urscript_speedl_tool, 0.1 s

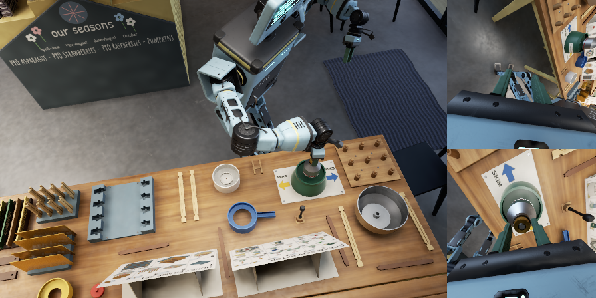R 285 1278 787, 0 100 -1, -2 -1 -100, 41. L 537 1252 1366, -22 83 -52, -57 -54 -62, 42. Base. Camera 1469, -7 83 56, 100 8 0

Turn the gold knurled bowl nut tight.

speedl(in_tool([0.000, 0.000, 0.000, 0.00, 0.00, 0.00]), a=5) # right
rq_move(194) # right
speedl(in_tool([0.000, 0.000, 0.000, 0.00, 0.00, 0.00]), a=5) # left
rq_move(157) # left
set_base([0.000, 0.000, 0.00])
